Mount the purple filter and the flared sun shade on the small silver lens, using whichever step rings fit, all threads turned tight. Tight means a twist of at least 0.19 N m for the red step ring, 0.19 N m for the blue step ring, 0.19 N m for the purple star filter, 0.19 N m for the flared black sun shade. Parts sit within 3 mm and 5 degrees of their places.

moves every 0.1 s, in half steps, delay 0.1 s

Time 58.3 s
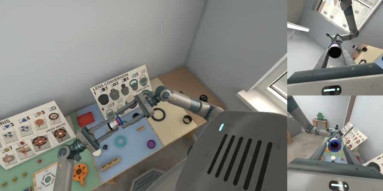C555 R470672327416526452448491585072e604688348 L465673324584474548552566445050e420695207

R504500499612466565500 L502498499388536435500
R502498499606468561500 L502498499394534439500
R501498497575476543500 L501498497425522457500
R501498497542486524500 L501498497459512478500
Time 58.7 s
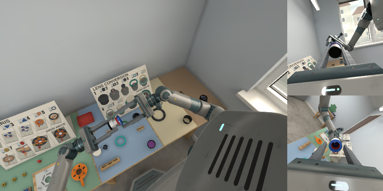C555 R470672327416526452451425545072e604687349 L465673324584474548549496413050e409687207

hold
R504498499503500503473
R504498499500500500500
hold
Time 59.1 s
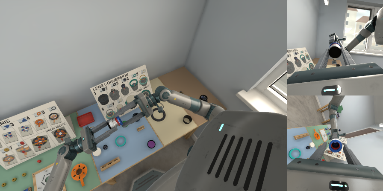C555 R470672327416526452458414528064e604687349 L465673324584474548543475413050e406684206

hold
R501500497494502496500 L501496497508498503500
R501498497463512478500 L501496497539488521500
R503498497427522458500 L504496499575478541500e546540501
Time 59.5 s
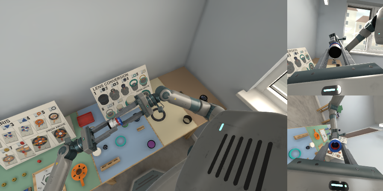C555 R470672327416526452457414528055e604687349 L465674324584475548543476413050e406684206

R504498499402530442500 L504496499600470557500
R502500499391534436500 L504498499610466562500
R502500499388536435500e493508494 L502498499613464563500
R500500500387536433500 L502498499613464563500
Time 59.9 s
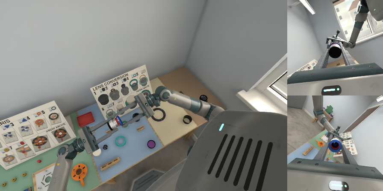C555 R470672326416526451445453569055e604687349 L465673324584475548554533422050e414691207

R501498502388538435500 L502498499613464563500
R501498502388538435500 L502496499613464563500e576548519
R501498502388538435500 L504498499614464565500
R501498502388538435500 L504498499614464565500
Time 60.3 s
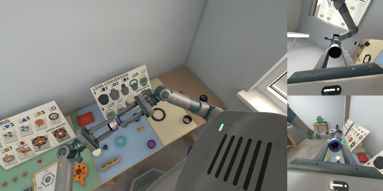C555 R470672326417526450457528586055e603688348 L465673324584474547541588475050e425699209

R501498502390538434500 L504498499614464565500
R501498502389538432500 L504498499613464563500
R500498500389538432500 L503498497614464565500e571530532
R500498500389536432500 L503498497614464565500
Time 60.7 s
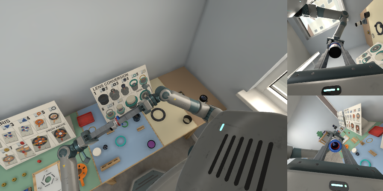C555 R470672326417525451496586551055e603689347 L465673324584474548503590543050e437706213

R500498500388536435500 L505498496612466565500
R500498500388536435500 L503498497612466565500
R500496500388536435500 L503498497612466565500
R500496500388536435500 L503498497614468565500e554516543
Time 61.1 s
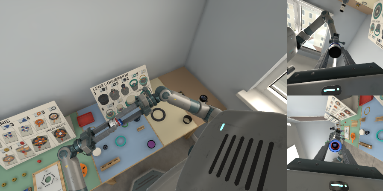C555 R470672326416526452537592485055e603690346 L465673324583475549463539584050e448710218

R502496499386536435500 L503498497614468565500
R501496497386536435500 L504498499615468566500
R501496497386536435500 L504498499615466566500
R501496497394532439500 L501498497609468562500
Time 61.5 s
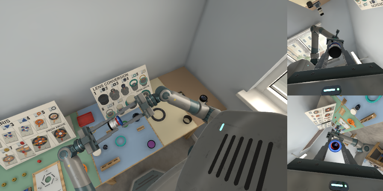C555 R470672327416526452554543428055e602690346 L465673324584474548445464576050e457712224

R501498497423522457500 L501498497578478544500
R500498496458510476500 L501498497542488524500
hold
hold
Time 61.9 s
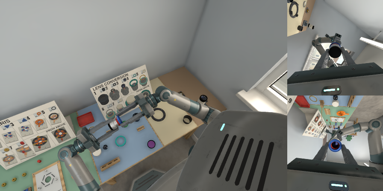C555 R470672327416526452547490412056e602691345 L466674324584474548453421540050e462713228

hold
hold
R503500497497500499512
R501500497
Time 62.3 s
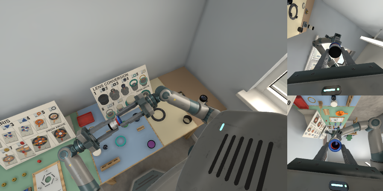C555 R470672327416526452546488412056e602691345 L465674324584474548454420538050e462713228

hold
hold
R516492507509498505500
R540486521526492516500
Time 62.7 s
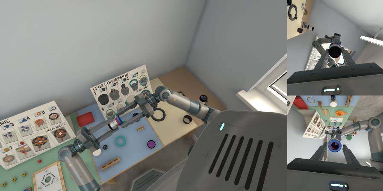C555 R470672327416526452547487412067e602691345 L465674324584474548454419537050e462713229

R573490531552484522500e562474510 L501496497489504494500e500500504
R597508533579474527500 L504496499472510483500
R602542518598464519500 L502496499447516469500
R593582495608458500500 L501498497425522457500
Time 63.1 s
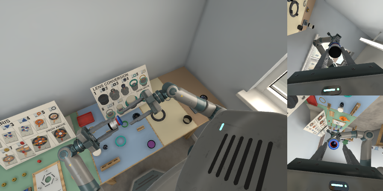C555 R482672332418531453555521419067e611687347 L466673324584474548451426546050e462713229

R578610475607452483503 L500498496410528447500
R569620468602450470500 L499498496404530443500
R565618470594446461500 L497498497399530441500e459492473
R567614473587442455500 L497500499397530440500
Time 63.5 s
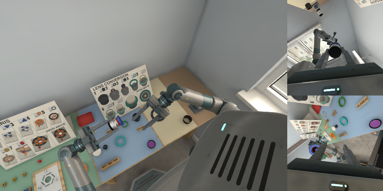C555 R495690328435565462576553462070e618679352 L466673324584474548446476581050e456712224

R568610475581436451500 L499498498397532440500
R572608476574428449500 L501498497398532439500
R571612474567424447503 L500498496398532439500
R571620474557420447500 L500498496397530440500
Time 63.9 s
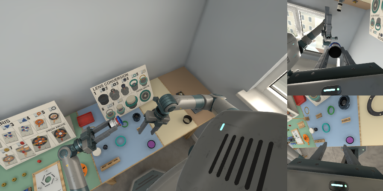C555 R507710324469593481592535518070e606677359 L466673324584474548466544583050e448710219

R561626476544430453500e418504509 L500498496397530442500e448480473
R546626482527448466500e447498508 L501498497403530444500
R530616488515470479500e477502501 L502498499413528448500
R517602493 L502498499427522458500
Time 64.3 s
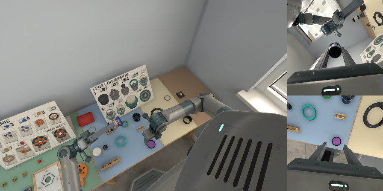C555 R516731321497600499582503557073e592678361 L465673324584474548502590544050e439707213

R507574495501494497500 L504498499450516470500
R503540497 L503496497473508485500
hold
hold
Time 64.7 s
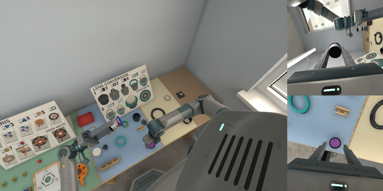C555 R517743320500600500580500560073e592680359 L465673324584474548520597516050e434704211

hold
hold
R500514500
R499530503
R499540503
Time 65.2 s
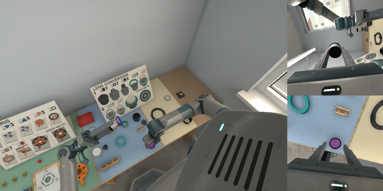C555 R517744320500600500580500560073e592680359 L465673324584474548520597516050e434704211

R500538500
hold
R501512497
hold
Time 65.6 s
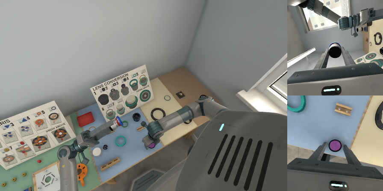C555 R517750321500600500580500560073e593682357 L465673324584474548520597516050e434704211

R502500499500500500472
hold
hold
hold
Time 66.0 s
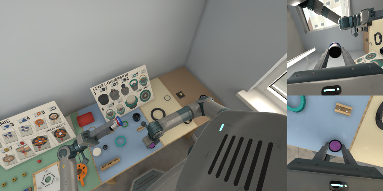C555 R517751321500600500580500560055e593682357 L465673324584474548520597516050e434704211

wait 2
R501474497500478500500 L502498499480506487500
R501448497501452502500 L502498499456514475500
R502414499501420502500 L502498499427522458500
R502394499499398503500e463418570 L501498497411528449500
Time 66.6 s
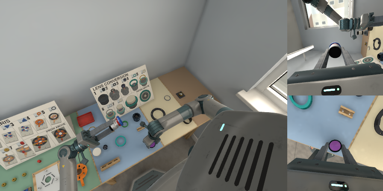C555 R517746320499600500569500572055e592680359 L465673324584474548529596500050e432703210

R494382502498386507500e469400579 L501498497399530441500
R488380507495382515500 L501498497394532439500
R477382513494382528500 L501498497393534437500
R468388517493386542500 L503498497393534437500e438456496
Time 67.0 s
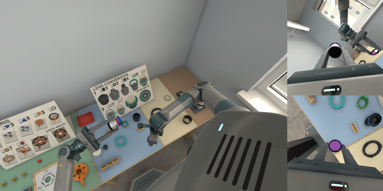C555 R515726321494600498510503599055e588665371 L465673324584474548552564444050e422697207

R461394520494392554500 L504498499394534439500
R455398522493400565500 L504496499395532441500
R454402525498410572500 L504498499398532444500
R454406525502418577500e625428496 L501498497403530444500e451456507
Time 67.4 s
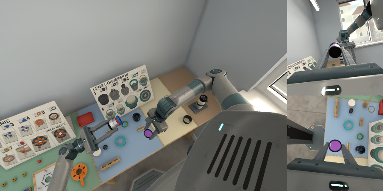C555 R509709325470594483449499586055e600648379 L465673324584474548549497413050e411689206

R458410523507428577500e610434491 L501498497410528447500
R461418522510438574500e592446487 L501498497420526454500
R465424520513448570500e573462484 L501498497428522460500
R467428520516454567500 L501498497441520465500
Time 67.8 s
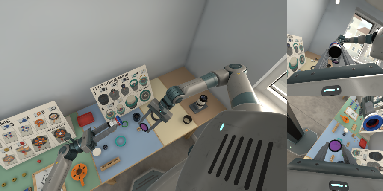C555 R501694329443576467424468557055e618637378 L465673324584474548526441423050e403682207

R469432521519460564500 L501498497452514472500
R472434517520464561500 L502498499463512478500
R472436517522468562500e532526477 L501498497470508484500
R471432518530468564500e528560467 L501498497481506490500
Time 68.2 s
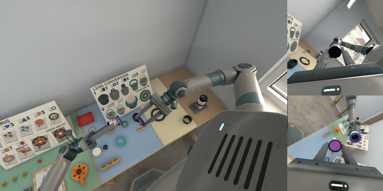C555 R496683332428556458431436534055e627633375 L465674324584474548508419442050e399677208

R469428519535468568500e520590458 L501496497
R465430514546468572500
R455442505560466575500
R445460492572466573500
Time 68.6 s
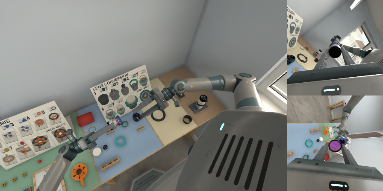C555 R491672335419535453458409506055e631645369 L465673324584475548505415447050e398676208

R443482482574470561500
R452498476563478544500 L499498498501500497500
R471502481540488525500
hold
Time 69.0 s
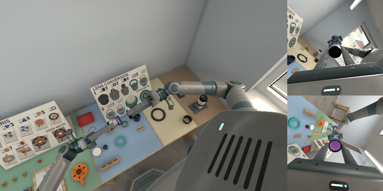C555 R481669333417526451492407464055e623657367 L465673324584474548504415447050e398676208

R500498496
hold
L504498499
hold
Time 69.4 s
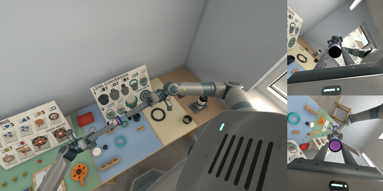C555 R481669332416526452495409460055e622658367 L465673324584474548504415447050e398676208

Re497514493
Re494534481
Re492556469
Re486566460
Re482572455
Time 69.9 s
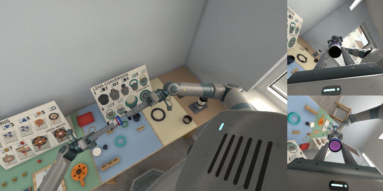C555 R481669333416526452495409460055e621663364 L465674324584474548504415447050e398676208

Re479572452
Re476574449
Re470572447
Re465570445
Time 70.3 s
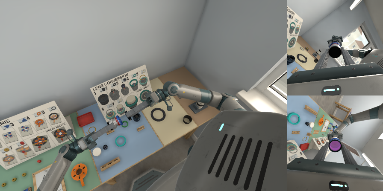C555 R481669333416526452495409460055e618675356 L465674324584474548504415447050e398676208

Re472552457
hold
hold
hold
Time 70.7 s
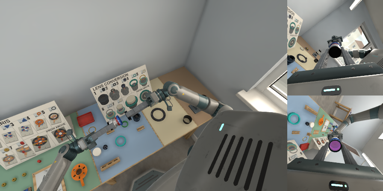C555 R481669332416526452495409460055e614684349 L465673324584474548504415447050e398676208

R486502491
R471506481
R460510475
R460510475
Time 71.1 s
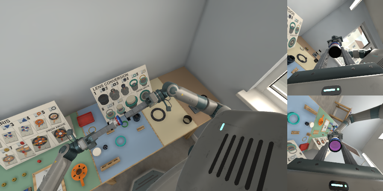C555 R479669331416526452495409460055e612685349 L465673324584474548504415447050e398676208

R468508480
R477504485494502496500 L502496499506498504500
R488502492461512479500 L504496499539488523500
R496500495425524457500 L504496499575478543500
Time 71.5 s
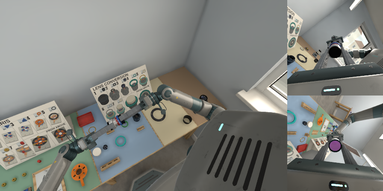C555 R472671328416526452494408460055e606687348 L465674324584474548505416447051e398676208

R499500496397532440500 L506498500603468560500e549552493
R499500496387536433500 L506498500613464567500
R500502496384536430500 L506498500616462570500
R500500496384536430500 L506496500618462569500e563556501
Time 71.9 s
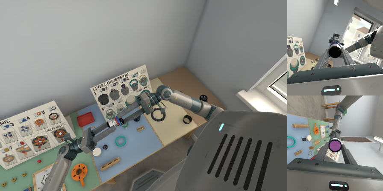C555 R472671328416525452466407512055e605688347 L465674324584473548534457416051e405683207

R500502496384536430500 L506498500618462569500
R499500498384536430500 L506496500618464569500
R499500498382536431500 L506498500618464569500e574554514
R499500498382536431500 L506496500620464569500
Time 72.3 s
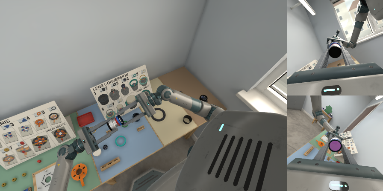C555 R472671328416526452445456572055e605688348 L465674324584474548554534423050e415692206

R499500498382538431500 L506498500619462567500
R497498499382540431500 L506496500619462567500
R498498501383540432500e494510491 L506498500619462567500
R498498501385542432500 L506498500619462567500
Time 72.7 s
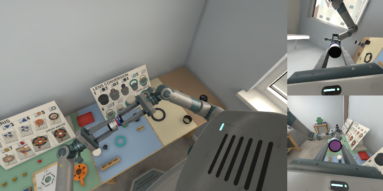C555 R472671327417526450460534585055e605688348 L465673324584474548539590479050e427700209

R498500501384540430500 L508498499617462568500
R498498501384540430500 L508498499617464568500e574534535
R497500499382538431500 L508498499618464569500
R497498499383538432500 L508498499620464569500
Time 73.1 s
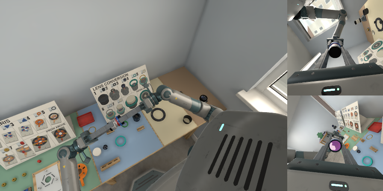C555 R472671327417526451502590544055e604689347 L465673324583474549499587549050e439706213

R499498498383538432500 L508498499620464569500
R502496499380538431500 L507496497622466570500
R502494499376540431500 L507496497622466570500e562516548
R504494500376540431500 L506496498625464571500
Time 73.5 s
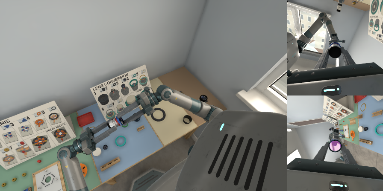C555 R472672328417527452542587475055e604689347 L465674324584475549458529586050e449710219

R505494502376540431500 L504496499625464571500
R507494502376540431500 L504498499625462571500
R507496502386536435500 L501498497615466566500
R506496500420524454500 L501498497580476546500
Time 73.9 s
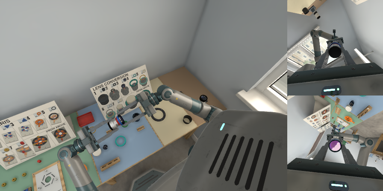C555 R472671328416526452553525419055e605689346 L466673324584475548446448566050e459712226

hold
hold
hold
hold
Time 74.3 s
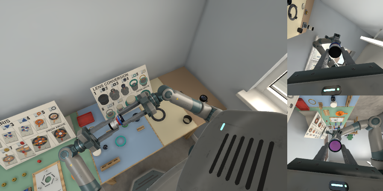C555 R473671328416526453544485412055e605690346 L466673324583474549454420537050e463713229

hold
R500498496
R498500494500496500517
hold
hold
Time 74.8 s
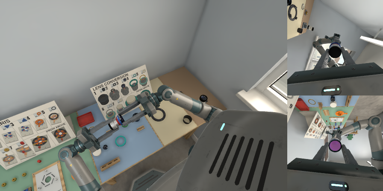C555 R472671328416526453545485412072e605690346 L466673324584474549454419537050e463713229

hold
R501498497506498504500 L501498497494502496500
R501498497539490521500 L501498497463512478500e490500496
R501498497573478542500 L501498497429522457500
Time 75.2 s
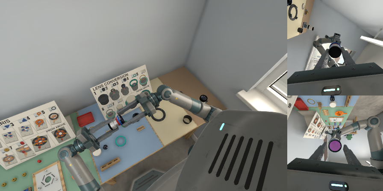C555 R472671328416526452546485412072e604690346 L466673324584474548454420538050e462713229

R501498497600470557500 L499496498402530442500
R501498497609466564500 L501498497391534436500
R501498497612466565500 L499498496388534435500e453490469
R501498497614466565500 L500498496388534435500
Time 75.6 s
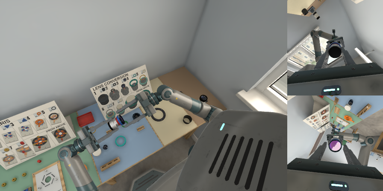C555 R472671328416526452555541427072e605689346 L466673324584474548446463575050e457712225

R501500497614466565500 L501496497388534435500
R501498497614464565500e496502500 L501498497388534435500
R501498497612464565500 L501498497388534435500
R501498497612464565500 L501498497388534435500
